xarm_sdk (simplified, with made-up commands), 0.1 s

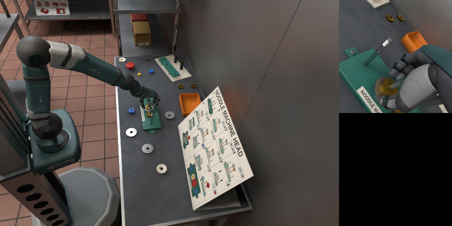R 526 14 45, 0 0 -100, 100 0 0, 39, tips 15 20 125, 24 74 125, 6 74 125. Base. Camera 193 -738 883, 36 58 -73, 89 -46 7
arm.set_servo_cartesian([526.4, 13.8, 44.8, -179.9, 0.0, 89.8])
arm.set_gripper_position(345)
arm.move_thumb(15.1, 19.9, 124.5)
arm.move_index(24.0, 73.5, 125.2)
arm.move_middle(6.4, 74.2, 125.1)
base.move(0.0, 0.0, 0.0)

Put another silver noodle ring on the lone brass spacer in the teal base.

arm.set_servo_cartesian([526.6, 13.9, 80.2, -180.0, 0.0, 89.8])
arm.set_gripper_position(343)
arm.move_thumb(15.6, 19.6, 124.5)
arm.move_index(23.9, 73.6, 125.1)
arm.move_middle(6.4, 73.9, 125.1)
